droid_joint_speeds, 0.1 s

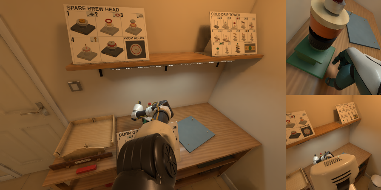R joints -35 67 67 58 -70 157, 74 -744 58, 17 -13 -98, -96 -22 -14, 28, tips 15 18 125, 15 76 125, 7 44 74, -10 40 66, -21 39 59. Torso joints 442. Base. Head -81 33. Camera 3 -96 795, 13 -82 -55, -99 -16 0

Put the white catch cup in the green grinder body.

[0.00, 0.14, 0.50, -0.37, -0.10, 0.31, 0.59, 0.000, 0.000, 0.000, 0.000, 0.000, 0.000, 0.000, 0.000, 0.000, 0.000, 0.000, 0.000, 0.000, 0.000, 0.000, 0.000, 0.000, 0.000, 0.00, 0.00, 0.00]
